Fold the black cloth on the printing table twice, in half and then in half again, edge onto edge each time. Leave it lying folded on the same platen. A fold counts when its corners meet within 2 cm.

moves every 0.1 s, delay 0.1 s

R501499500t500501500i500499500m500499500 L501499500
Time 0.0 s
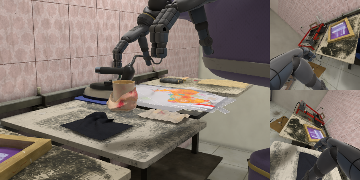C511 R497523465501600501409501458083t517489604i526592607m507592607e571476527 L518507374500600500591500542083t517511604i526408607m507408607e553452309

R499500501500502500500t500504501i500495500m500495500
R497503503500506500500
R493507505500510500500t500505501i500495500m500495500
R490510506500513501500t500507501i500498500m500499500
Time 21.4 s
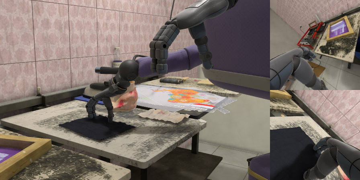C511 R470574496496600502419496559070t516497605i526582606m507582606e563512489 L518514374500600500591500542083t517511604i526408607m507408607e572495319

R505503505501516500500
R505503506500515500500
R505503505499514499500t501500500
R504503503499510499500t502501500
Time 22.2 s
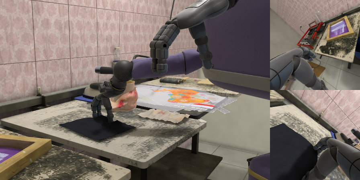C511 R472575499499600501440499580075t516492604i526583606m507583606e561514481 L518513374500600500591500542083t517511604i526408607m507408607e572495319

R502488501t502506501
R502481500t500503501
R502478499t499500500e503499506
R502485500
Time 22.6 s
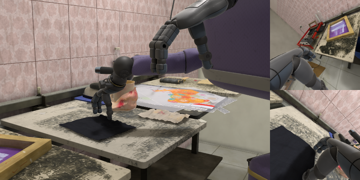C511 R472569499499600502441498580069t518498606i526583606m507583606e562514482 L518513374500600500591500542083t517511604i526408607m507408607e572495319

R501493500
hold
hold
R501499498500496500500t500506500i500494500m500494500
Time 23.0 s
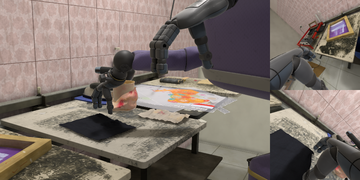C511 R472567499499600502441498581070t517497605i526583606m507583606e562514483 L518513374500600500591500542083t517511604i526408607m507408607e572495319

R501499497500491500500
R501499496500487500500t500506500i500494500m500494500
R501499495500485500500t500505500m500498500
R500499495500483500500t500513500i500492500m500495500
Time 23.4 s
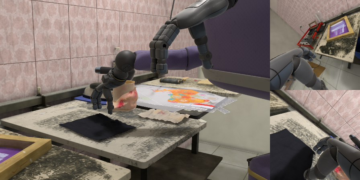C511 R472567498499600502429498571058t517503605i526577606m507577606e564512487 L518513374500600500591500542083t517511604i526408607m507408607e572495319

R501499494500481500500t500501500i500499500m500499500
R501499494500481500500
R501499494500481501500
R501499493500481501500
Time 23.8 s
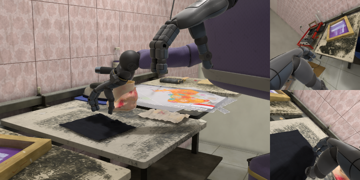C511 R471567496499600501413498548053t517506605i526575606m507575606e566509496 L518513374500600500591500542083t517511604i526408607m507408607e572495319

R501499493500481500500
R500499494500481500500
R501499495500481500500
R501499494500481500500
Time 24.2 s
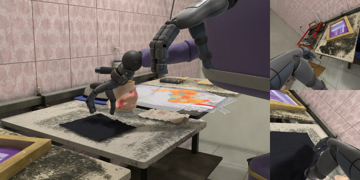C511 R471567493498600501402498521055t517505605i526575606m507575606e565503506 L518513374500600500591500542083t517511604i526408607m507408607e572495319

R501500494500481500500
R501500494500482499500
R501499494500482499500
R501499493499481500500
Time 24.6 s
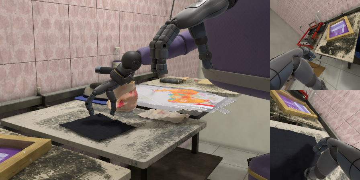C511 R471568491498600501400499492055t517505605i526575606m507575606e559495516 L518513374500600500591500542083t517511604i526408607m507408607e572495319

R501499493499481500500
R501499494500481500500
R501498494500481500500
R502499494500482500500
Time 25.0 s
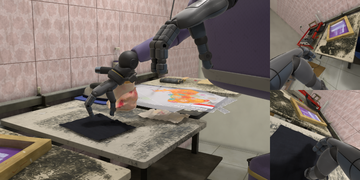C511 R470568488498600500407498464055t517505605i526575606m507575606e548484524 L518513374500600500591500542083t517511604i526408607m507408607e572495319

R502499495500483500500
R502499496500485500500e468476503
R501498498500487500500e479485500
R501498497500488499500
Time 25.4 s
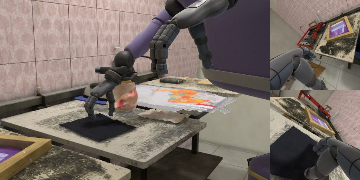C511 R470568486498600500419498442055t517505605i526575606m507575606e536474526 L518513374500600500591500542083t517511604i526408607m507408607e572495319

R501499495500487499500e500508495
R501499493499483500500
R502499493499481501500
R501498493500481501500
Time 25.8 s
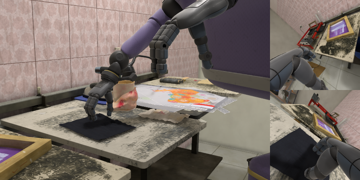C511 R470568484499600498434498425055t517505605i526575606m507575606e537479524 L518513374500600500591500542083t517511604i526408607m507408607e572495319

R500498494500481500500
R500499494500481500500
R501499494501481500500
R501499494501481500500
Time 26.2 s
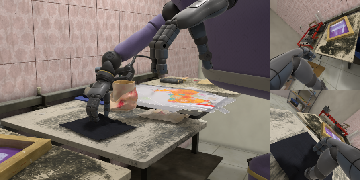C511 R470568481499600498458498409055t517505605i526575606m507575606e534483519 L518514374500600500591500542083t517511604i526408607m507408607e572495319

R500499495500481500500
R500499494500481500500
R501499494500481500500
R501499495500481500500
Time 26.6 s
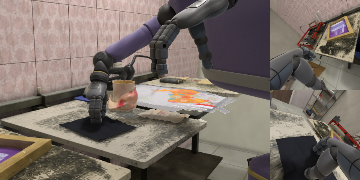C511 R469568479500600498486498401055t517505605i526575606m507575606e529486513 L518514374500600500591500542083t517511604i526408607m507408607e572495319

R500504496500484501500
R500511497501489501500
R501515498501494500500
R501514498
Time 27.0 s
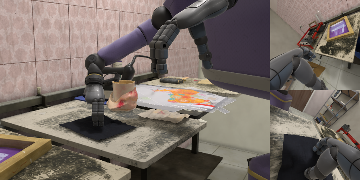C511 R469572477500600498508498400055t517505605i526575606m507575606e524490505 L518513374500600500591500542083t517511604i526408607m507408607e572495319

R502509499
hold
R503507501t498501500
hold
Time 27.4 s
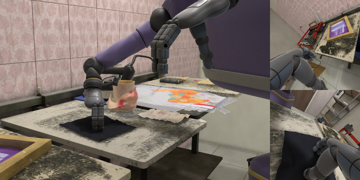C511 R469574477500600499508499400056t519503605i526575606m507575606e523490504 L518513374500600500591500542083t517511604i526408607m507408607e572495319

R504507501t497502501
R504507501499502500500t496502501i500501501m500501501
R505505499499506500500
R506505498498511500500
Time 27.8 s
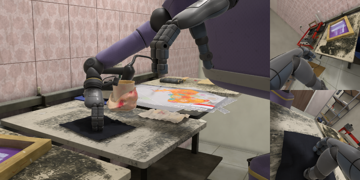C511 R469574477500600499504499400056t516503606i526575606m507575606e524490505 L518514374500600500591500542083t517511604i526408607m507408607e572495319

R506505497498515499500
R507504495499518499500t501501500e514500512
R507504494499519500500t504505501i500496500m500498500e515499513
R507504494499520500500t505511500i500493499m500496499
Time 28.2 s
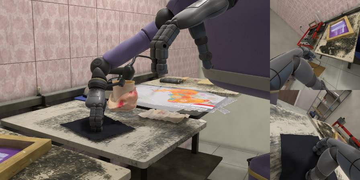C511 R470574475499600498480498402057t512502605i526575607m507575607e530489511 L518514374500600500591500542083t517511604i526408607m507408607e572495319

R507504494499520499500t505515500i500490498m500495499
R507504495499520499500t506513500i500493499
R508504494499519500500m500498500
R508504493498519500500t506507500m500499500
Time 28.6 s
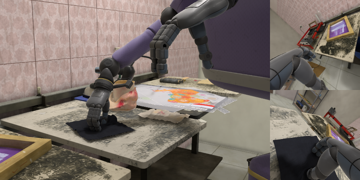C511 R471574474499600500453499412044t511509605i526568606m507568606e535487516 L518513374500600500591500542083t517511604i526408607m507408607e572495319

R508504493498519500500t506505501m500499501
R509505493498519499500m500499501
R509504493498518499500t506503501e508502503
R509504493498517500500t507502501e517511499
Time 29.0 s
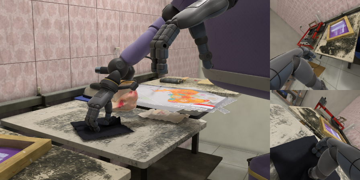C511 R471574472498600501431499427039t510511605i526566606m507566606e536485519 L518514374500600500591500542083t517511604i526408607m507408607e572495319

R509504492498518500500i500499500e527520494
R509504492498519500500e533527488
R508504493498520500500e536529483
R507504495498520500500m500499500e534529478
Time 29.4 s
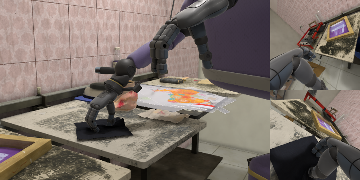C511 R473574470498600501414499448039t510511605i526566606m507566606e549494515 L518513374500600500591500542083t517511604i526408607m507408607e572495319

R507503496498519501500i500499500
R507503496499518501500
R508504494499515501500
R509503493499512501500
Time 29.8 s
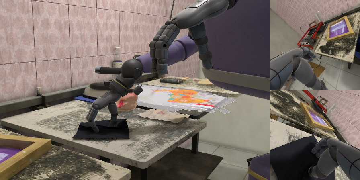C511 R474574468498600501404498471037t511513605i526565606m507565606e560504505 L518513374500600500591500542083t517511604i526408607m507408607e572495319

R508500496499507500500
R505496498t506500500i500499500
R503489499
R501482500t501500500
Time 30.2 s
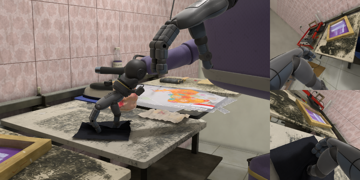C511 R476572467499600500403499477036t517513605i526565606m507565606e564506502 L518514374500600500591500542083t517511604i526408607m507408607e572495319

R501486500
Rt500491500i500511500m500511500
hold
hold
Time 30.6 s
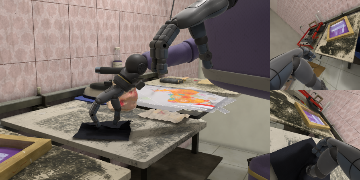C511 R476569467498600500403498477049t517508605i526572606m507572606e564505503 L518513374500600500591500542083t517511604i526408607m507408607e572495319

hold
hold
R501498500500496500500t500506500i500495500m500495500
R501498500500492500500
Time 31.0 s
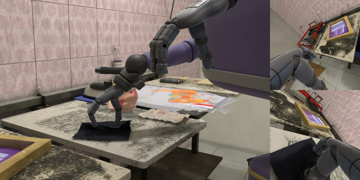C511 R476569467498600500403498475053t517506605i526575606m507575606e563504505 L518513374500600500591500542083t517511604i526408607m507408607e572495319

R501498501500489500500i500495500m500495500
R501498501500486500500t500505500m500499500
R502498501500484500500t501513499i500492499m500496500
R501498501500483500500t500504500i500497500m500498500
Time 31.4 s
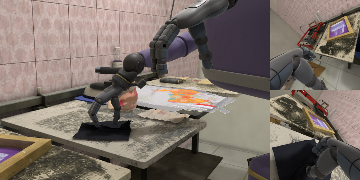C511 R476569468498600500410498456040t517514605i526569606m507569606e557497513 L518513374500600500591500542083t517511604i526408607m507408607e572495319

R501498501499483500500t500497500i500500501m500500501
R502498501499483500500i500502500m500502500
R502498501500483500500
R502498501500483500500
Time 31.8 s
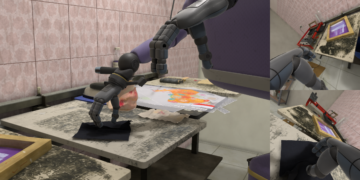C511 R476569468498600499425498434041t517512605i526569606m507569606e544486521 L518513374500600500591500542083t517511604i526408607m507408607e572495319

R502497502500483499500
R501497503501483499500
R500497502500483500500
R501497500499483500500
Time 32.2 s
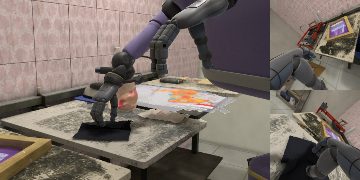C511 R475568470499600499444499417042t517511605i526569606m507569606e535479522 L518513374500600500591500542083t517511604i526408607m507408607e572495319

R502497500500483500500
R501498500500483500500
R500498501500482500500
R501497501500482500500
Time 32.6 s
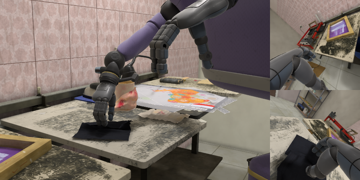C511 R476568470500600498468498405042t517511605i526569606m507569606e534482520 L518513374500600500591500542083t517511604i526408607m507408607e572495319

R501497501500483501500
R501500501500485501500
R501509500500490500500
R501517500
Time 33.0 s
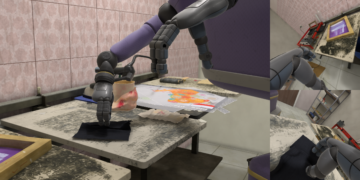C511 R475569470500600498489498401042t517511605i526569606m507569606e532485516 L518513374500600500591500542083t517511604i526408607m507408607e572495319

R501517500
R502511500
R501505499
hold
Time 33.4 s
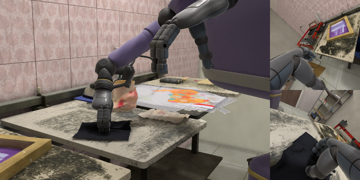C511 R475574470500600498490498401043t518510605i526569606m507569606e531489512 L518513374500600500591500542083t517511604i526408607m507408607e572495319

hold
Rt498501501
R503504501t498495501i500506500m500507500
Rt497482500i500518501m500521500
R503504503t498477497i500522500
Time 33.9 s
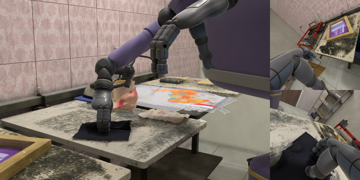C511 R475574470500600499490499401047t518510606i526572606m507572606e531488512 L518514374500600500591500542083t517511604i526408607m507408607e572495319

Rt498472493i500516500m500516500
R503504505t499479492
Rt500487494
R502502501t502501501i500502500m500502500
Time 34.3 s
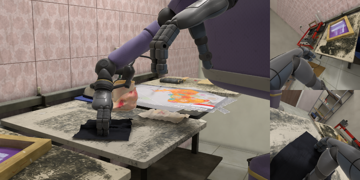C511 R475574471500600498490498401083t516482600i526592606m507592606e531489512 L518513374500600500591500542083t517511604i526408607m507408607e572495319

R502501501t502507504
Rt502509505
R502501501
R503502502t499506502
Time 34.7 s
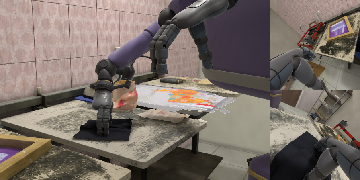C511 R475574471500600497490497401083t518485603i526593606m507593606e531489512 L518513374500600500591500542083t517511604i526408607m507408607e572495319

Rt499506502
R502502502t499506502i500499500m500499500
R502503502t499506502
Rt499507503i500497501m500497501
R503503502t498507502
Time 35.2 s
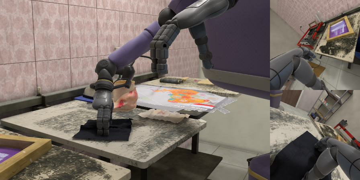C511 R475574472500600498490498401083t518487603i526594606m507594606e531489512 L518513374500600500591500542083t517511604i526408607m507408607e572495319

R503503503i500497501m500497501
Rt498507502i500497501m500497501
R502504502i500497501m500497501
hold
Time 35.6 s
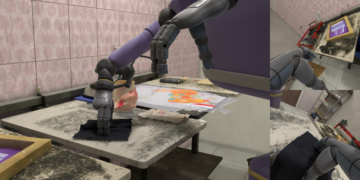C511 R476574473500600498489498401083t517489604i526593606m507593606e532488513 L518513374500600500591500542083t517511604i526408607m507408607e572495319

Ri500496501m500497501
Rm500496501
R502504500499504500500
R503504499499509500500
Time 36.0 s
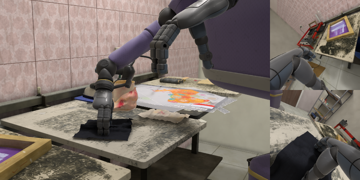C511 R476574472500600497487497401083t516488604i526592607m507592607e532489513 L518513374500600500591500542083t517511604i526408607m507408607e572495319

R504504498500514500500t499507502i500497500m500497500
R504504496500516500500
R504504496500517500500t503507502
R504505496500517500500t505506502i500499500m500499500
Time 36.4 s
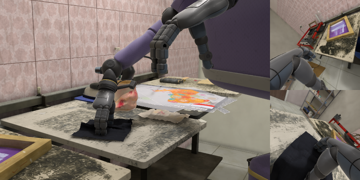C511 R476574471499600498466497406083t512490604i526589607m507589607e536487516 L518513374500600500591500542083t517511604i526408607m507408607e572495319

R505505496500517499500t506506502i500501500m500501500
R506505496500517499500t507505502e502495506
R506504496499514500500t508504502i500502500m500502500e500495504
R506504496499511500500t509504501i500502500m500502500e501497502
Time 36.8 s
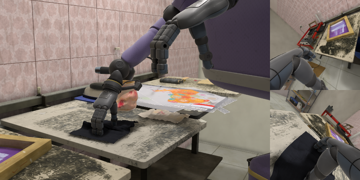C511 R476574470498600498446498416083t512490604i526590607m507590607e536484519 L518513374500600500591500542083t517511604i526408607m507408607e572495319

R506502496499507499500t510504501i500502500m500502500e501499501
R506498497
R505488498t508504501
R503478498t505502501
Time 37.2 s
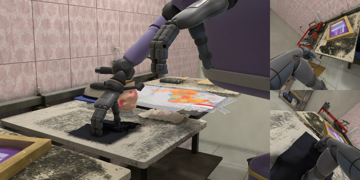C511 R477573469499600498441498419083t521494605i526592607m507592607e536481521 L518514374500600500591500542083t517511604i526408607m507408607e572495319

R502482498t498497500
R502492499t495495499
Rt495496499
hold
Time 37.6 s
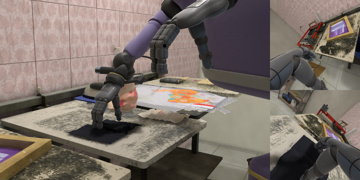C511 R477568469499600498441497419083t518490605i526592607m507592607e535478523 L518513374500600500591500542083t517511604i526408607m507408607e572495319

R501499499t498509501i500494500m500494500
R503500497t499511501i500488500m500488500
R505502495501500500500t499513501i500488500m500488500
R505504496t500510500i500488500m500488500
